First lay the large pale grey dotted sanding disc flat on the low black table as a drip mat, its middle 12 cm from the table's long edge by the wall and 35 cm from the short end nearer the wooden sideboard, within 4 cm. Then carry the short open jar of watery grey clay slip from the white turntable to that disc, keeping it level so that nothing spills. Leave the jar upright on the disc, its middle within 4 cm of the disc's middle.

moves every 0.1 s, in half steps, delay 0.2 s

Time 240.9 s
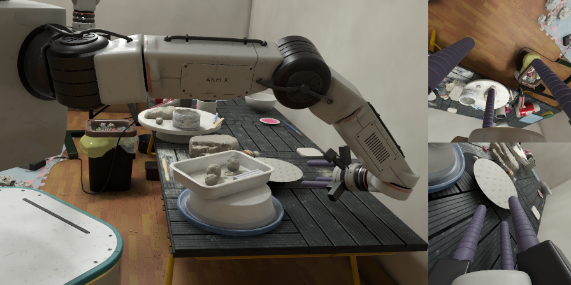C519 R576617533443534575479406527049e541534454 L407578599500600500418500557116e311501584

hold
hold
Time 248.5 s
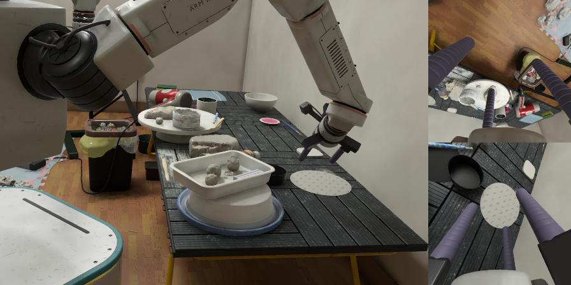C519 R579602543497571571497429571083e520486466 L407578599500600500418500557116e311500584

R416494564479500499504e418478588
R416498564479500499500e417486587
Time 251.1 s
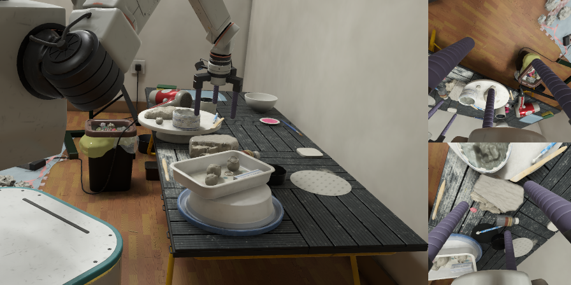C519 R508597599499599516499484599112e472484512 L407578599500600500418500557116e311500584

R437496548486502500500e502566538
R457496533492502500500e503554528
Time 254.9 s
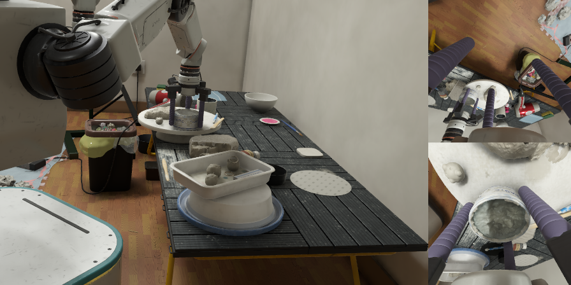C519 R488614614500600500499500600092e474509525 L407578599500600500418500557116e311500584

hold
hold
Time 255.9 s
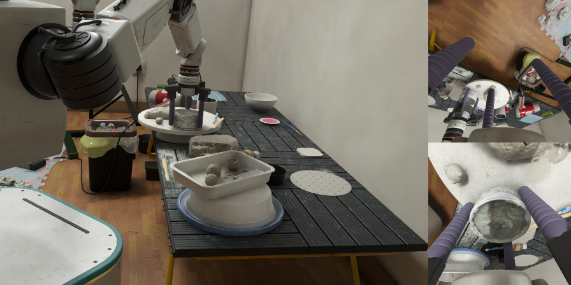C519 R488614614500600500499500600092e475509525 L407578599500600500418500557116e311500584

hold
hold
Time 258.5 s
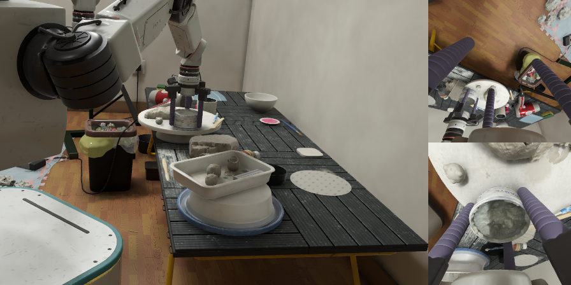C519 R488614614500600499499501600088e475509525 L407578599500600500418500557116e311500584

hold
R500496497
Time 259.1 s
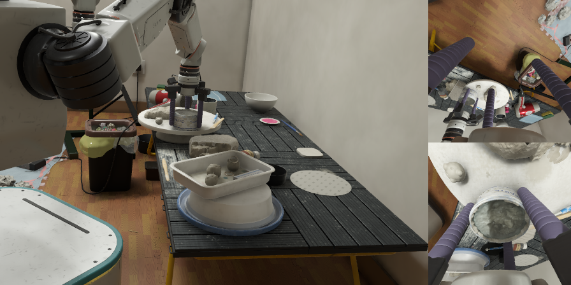C519 R488613614500600499499501600088e475509525 L407578599500600500418500557116e311500584

R500472497
R500474497
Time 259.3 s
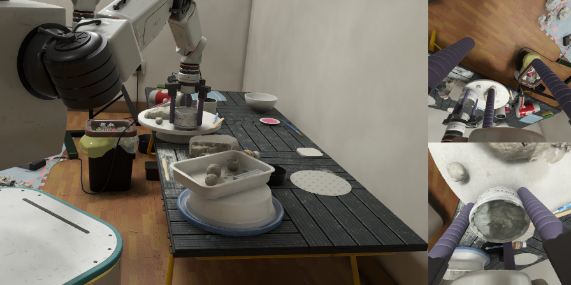C519 R488611614500600499499501600088e475508525 L407578599500600500418500557116e311500584

R499480499
R500486500
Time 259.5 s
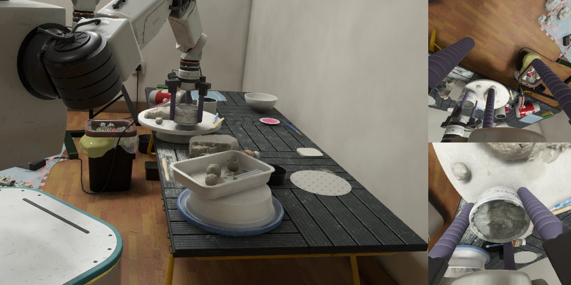C519 R488609614500600500499500600088e475506524 L407578599500600500418500557116e311500584

R501490499
hold
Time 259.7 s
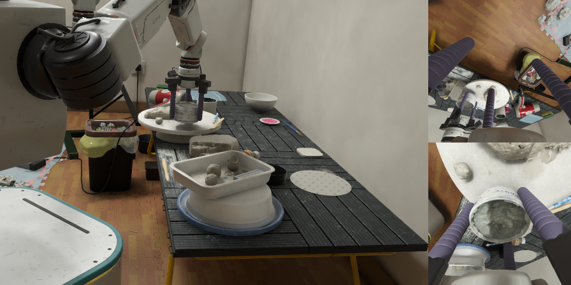C519 R487607614500600499499501600088e474506524 L407578599500600500418500557116e311500584

hold
hold
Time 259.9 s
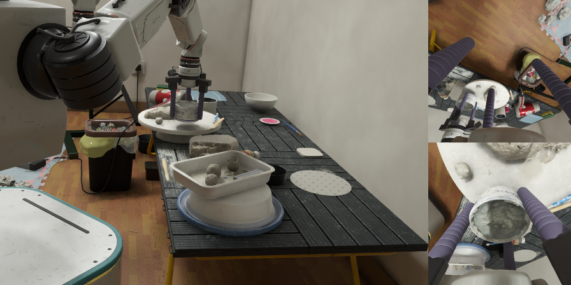C519 R488607614500600499499501600088e474505524 L407578599500600500418500557116e311500584

hold
hold
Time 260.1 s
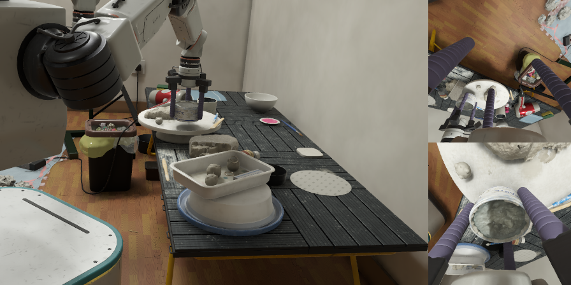C519 R488607614500600499499501600088e474505524 L407578599500600500418500557116e311500584

R501496499
hold
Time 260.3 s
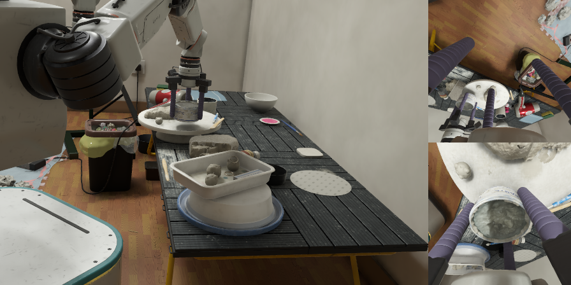C519 R488607614500600499499501600088e474505524 L407578599500600500418500557116e311500584

R506496497
R508496497
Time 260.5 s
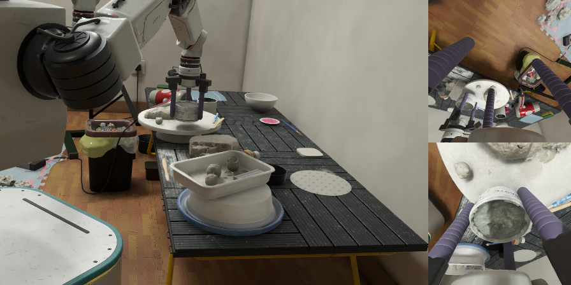C519 R488607614500600499499501600088e474505524 L407578599500600500418500557116e311500584

R510496496
R513496496
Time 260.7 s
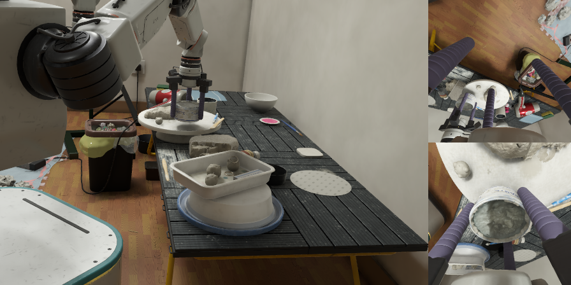C519 R488607614500600499499501600088e475505524 L407578599500600500418500557116e311500584

R515496495
R517496494
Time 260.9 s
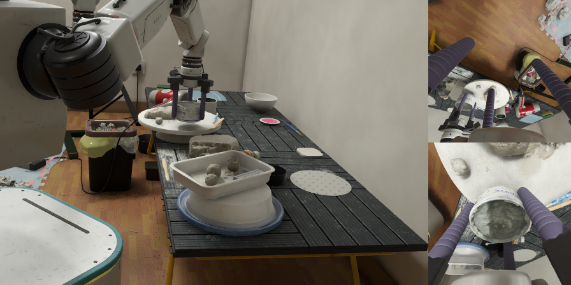C519 R490607613500600499499501600088e475505523 L407578599500600500418500557116e311500584

R520496494
R523496494
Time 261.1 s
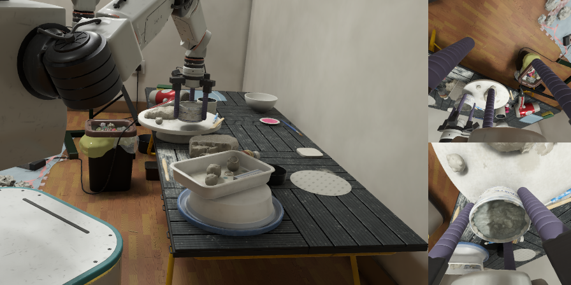C519 R491607613500600499499501600088e476505523 L407578599500600500418500557116e311500584

R524496492
R525496491
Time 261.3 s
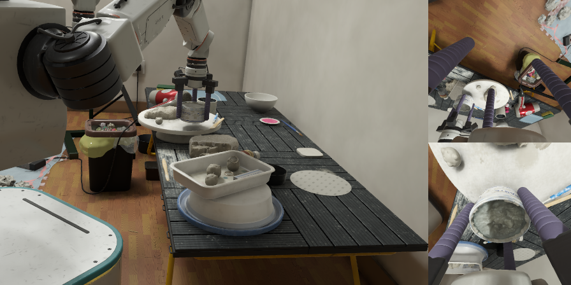C519 R494607613500600499499501600088e477505523 L407578599500600500418500557116e311500584

R528496491
R531496491
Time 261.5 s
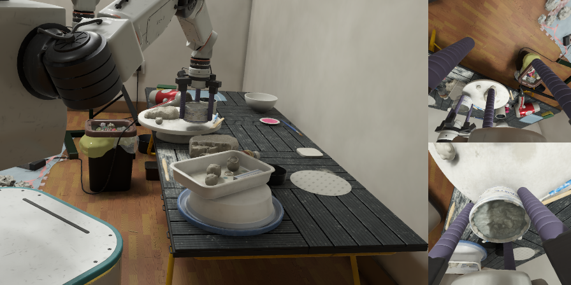C519 R496607612500600499499501600088e478506523 L407578599500600500418500557116e311500584

R534496491
R535496489
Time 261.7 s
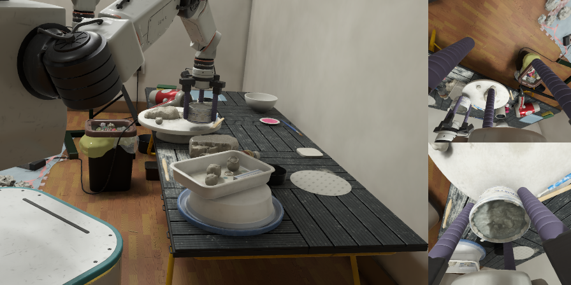C519 R500607611500600499499501600088e480506522 L407578599500600500418500557116e311500584

R538496487
R542496485
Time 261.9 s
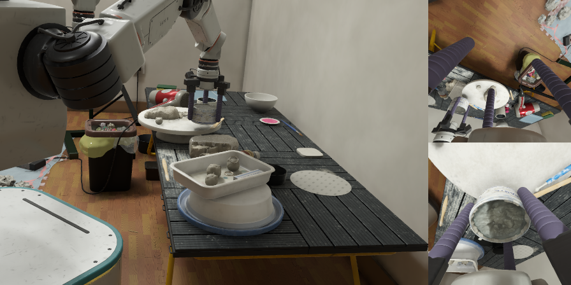C519 R503607610500600499499501600088e482506521 L407578599500600500418500557116e311500584

R542496485
R545496485
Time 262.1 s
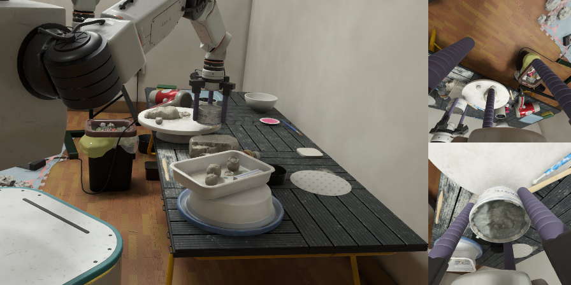C519 R508607609500600499499501600088e484506521 L407578599500600500418500557116e311500584

R545496482
R546496481
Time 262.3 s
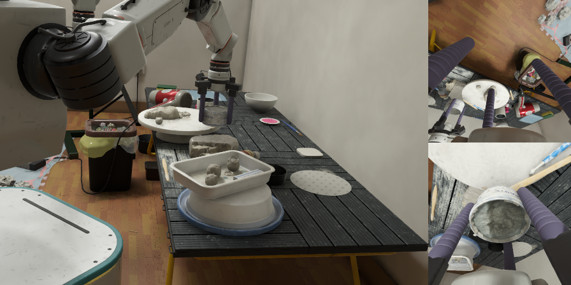C519 R513607607500600499499501600088e486506520 L407578599500600500418500557116e311500584

R546496481
R546496481
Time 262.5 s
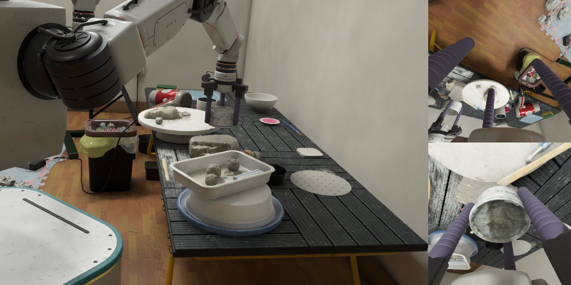C519 R518607605500600499499501600088e489507519 L407578599500600500418500557116e311500584

R546496478
R546496478
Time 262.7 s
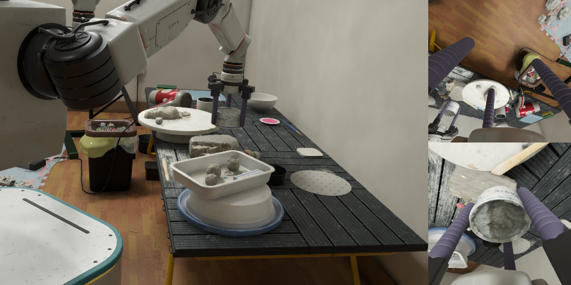C519 R523607604500600499499501600088e491507517 L407578599500600500418500557116e311501584

R546496478e531512485
R545498476e531512485
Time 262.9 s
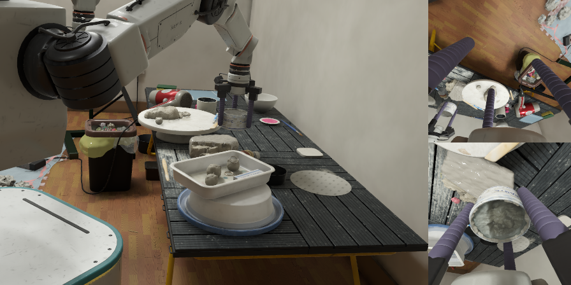C519 R528607601500600499499501600088e494507516 L407578599500600500418500557116e311501584

R546498475
R543496475
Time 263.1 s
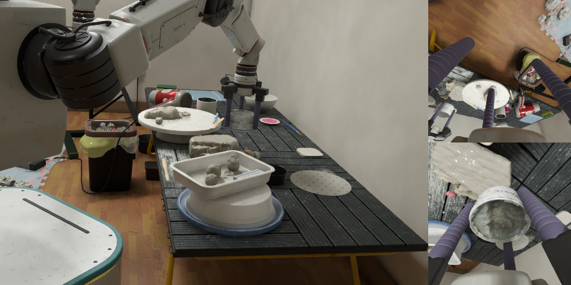C519 R533607599500600499499501600088e497508514 L407578599500600500418500557116e311500584

R543498475
R545498474
